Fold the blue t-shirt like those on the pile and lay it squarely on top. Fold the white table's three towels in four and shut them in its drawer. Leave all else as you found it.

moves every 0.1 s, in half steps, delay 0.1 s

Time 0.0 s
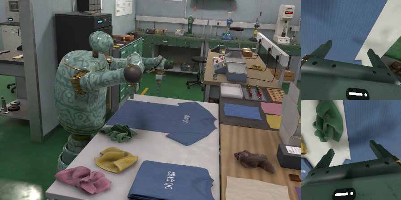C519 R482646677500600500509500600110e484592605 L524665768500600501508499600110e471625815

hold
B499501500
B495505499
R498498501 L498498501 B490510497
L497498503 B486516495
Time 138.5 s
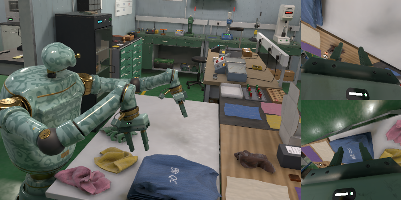C519 R500634492528596492409529528048e425617469 L553646613540591488495515599048e486625663

B495505577
B495505580
B495506583
B494506585
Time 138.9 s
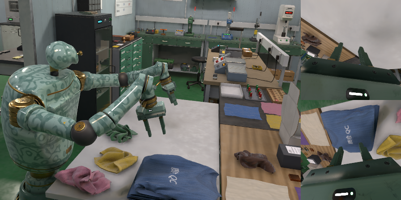C519 R516633526529596498405529507048e448617487 L541646657541591498473515595048e465625689

B494506587
B494506587
B495506586
B495506585
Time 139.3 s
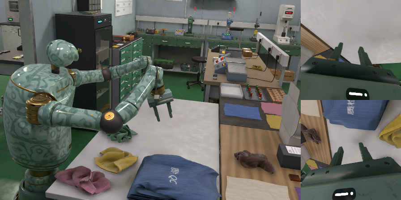C519 R525633568529596505406529483048e468617513 L516646701541591508450515585048e435625713

B495505584
B494505581
B495505577
B495505572
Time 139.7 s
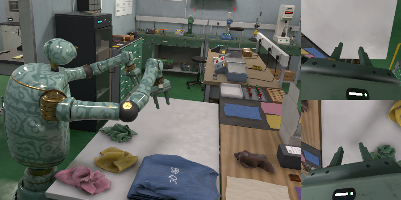C519 R523633609527596512413529461048e482617542 L483646735537591517431515571048e401625728

B496505568
B496505563
B497504557
B497503549
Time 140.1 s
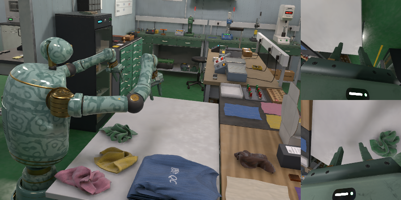C519 R515633641524596517422529445048e487617568 L451646757533591524419515556048e370625734

B497503542
B498503535
B498502528
B499501520
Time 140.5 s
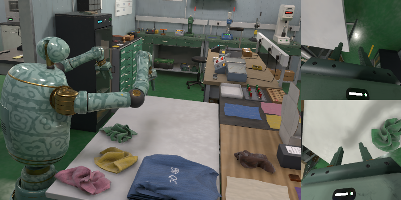C519 R507633659522596520429529436048e488617585 L430646767530591528413515546048e351625735

B499501511
hold
hold
hold
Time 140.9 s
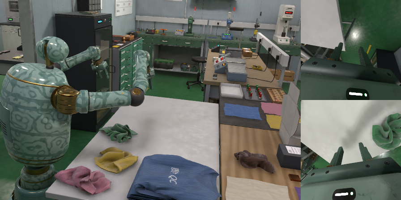C519 R505633663521596520431529434048e488617590 L425646769529591529411515544048e345625734

R496502495498500501500 L501500486498502501500
R492508494 L502502472500504503500
R488512492497500503500 L505504454498508504500
R485518489495500504497 L507506440495510507500
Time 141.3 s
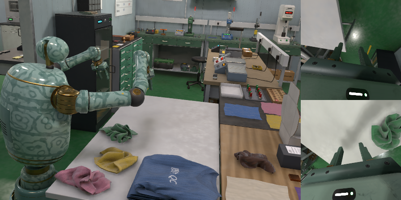C519 R504635662520596519431528434048e488618589 L425646765529592528412514545048e345625734

R480522486494500505500 L509508424495512510500
R477526485494500508500 L510510416495514510497
R476526484494500508500 L511510410495516510500
R476526484494500508497 L511510410495516510500
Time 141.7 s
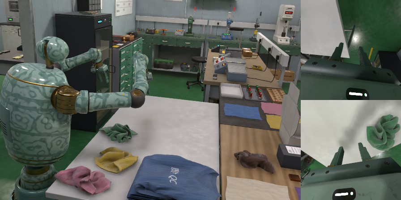C519 R500640660516597515429522433045e489619587 L427648749526594523416510553045e346624734

R476526484492500506500 L511510410493516511500
R477526485492500506500 L511510410493514511497
R477526485494500508500 L510510413492514509500
R476526484494500508496 L510510413494514508500
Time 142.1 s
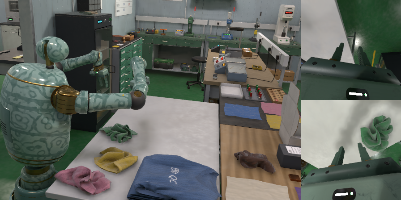C519 R495645657511599510429515432042e489620585 L430651731521596517421506561042e350622734

R476526484494500505500 L509510411495516510500e539496493
R476526484494500505500 L511508410493516511497e545496491
R477526485494498508500 L511508410493516511500
R477526485494498508497 L510508413495514510500
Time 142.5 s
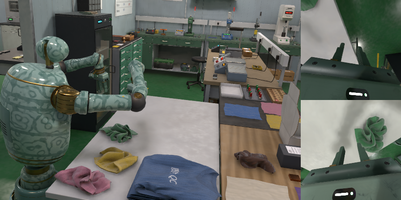C519 R489652653506600506428508431038e490622583 L432653710515598511429503571039e360620732

R476526484494500508500 L510510413495514510500
R476526484492500506500 L510510413494514508497
R483528486494500505500e500520497 L509508411492516509500e556498479
R487530490495500504500 L509508411493516511500e560500475
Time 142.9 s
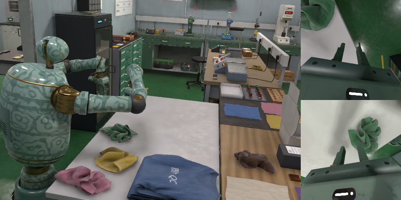C519 R485657650502600501428502430035e490624581 L434655694510599507436501577036e368618730

R492532494 L512510412495514510500
R496534498 L512508412495514510500
R499534498 L509510414494514508500
R499536498 L510516419494514508497
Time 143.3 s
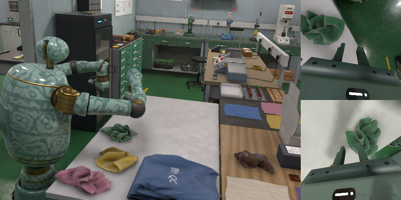C519 R484664650500600500428500430035e490629581 L436657676503600502444500583036e381617724

R499536498 L511540436e544532465
R500534500 L514560452e531554471
R498530501 L512566464e520560478
R498528501 L510560471e516552479
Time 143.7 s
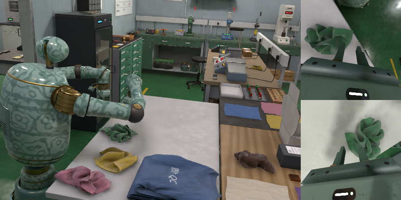C519 R484672649500600500428500431035e488635580 L439667663500600500448500586033e390623716

R499520498 L508546478
R499514498 L506530485
L502514490
hold
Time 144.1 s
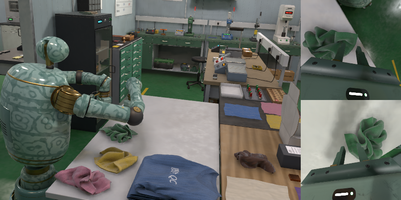C519 R484676649500600500428500430035e487639580 L440676659500600500448500586033e393631713

hold
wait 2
R500506500 L498506501
R500514500 L498514501
R499526498 L498526501
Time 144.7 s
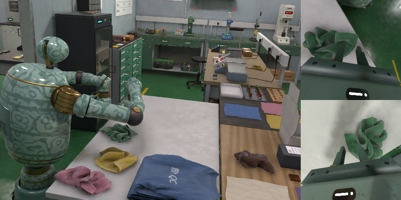C519 R484676650500600500428500430035e487639580 L440676659500600500448500586033e393632713

R499532498 L499534498
R499536498e487534498 L499536498
R500536500 L499536498
R499538498 L498536501e492536494
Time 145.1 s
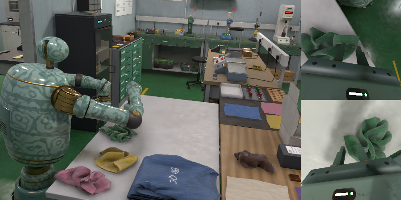C519 R484683649500600500428500430035e486644579 L440683659500600500448500586033e392637712

R499538498 L498538501e491538492
R499538498 L500536500
R499534498 L499534498
R499528498 L499528498
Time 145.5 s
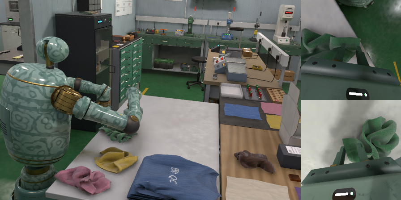C519 R484692649500600500428500430035e482652579 L440692659500600500448500586033e389645710

R500520500 L497520500
L500510500
R499502498
hold
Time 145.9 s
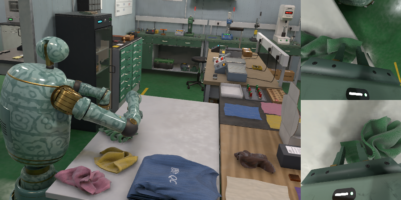C519 R484695649500600500428500430035e482653579 L440695659500600500448500586033e389647710

hold
R500504500 L499504498
R500508500 L499508498
R498510501 L500510500
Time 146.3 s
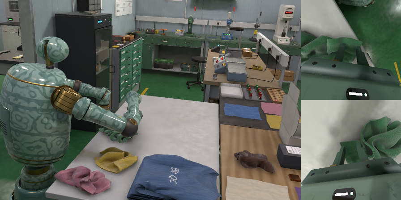C519 R484696649500600500428500430035e481654578 L440696659500600500448500586033e389647710

R497510500 L498510501
hold
R499502498500500500497
hold
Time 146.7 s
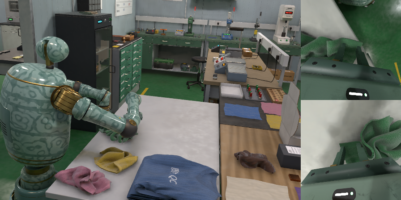C519 R484697649500600500428500430035e481655578 L440697659500600500448500586033e388649709

hold
hold
R500502500
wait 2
R500506500
R500508500
hold
L500504500
hold
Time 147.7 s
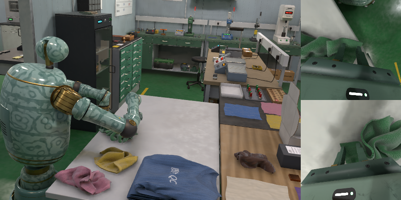C519 R484698649500600500428500430032e481655578 L440697659500600500448500586033e388649709

hold
R499508498500500500497 L500504500500500500496
hold
hold
hold
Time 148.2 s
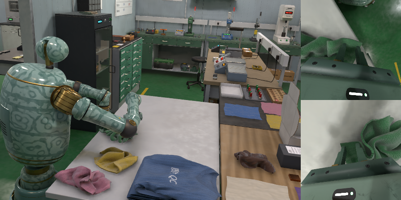C519 R484698649500600500428500430030e481655578 L440697659500600500448500586030e388649709

R500508500500500500496 L500504500500500500496
hold
R499508498498500501496 L500504500498500501496
hold
